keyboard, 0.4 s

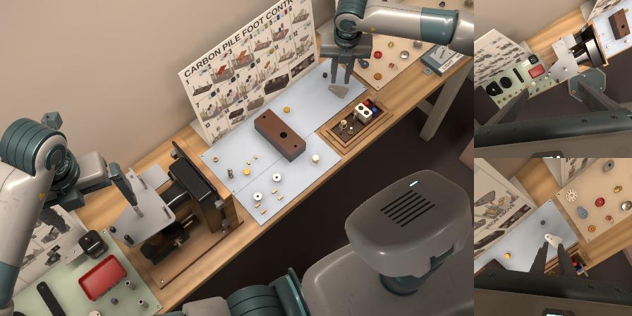R 188 1192 821, 0 100 -1, 99 0 -10, 25. L -338 861 321, 0 100 0, 94 0 33, 128. Base. Camera 1260, -8 90 44, 100 9 0

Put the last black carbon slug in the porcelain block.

R> a23 f23 w37 q20
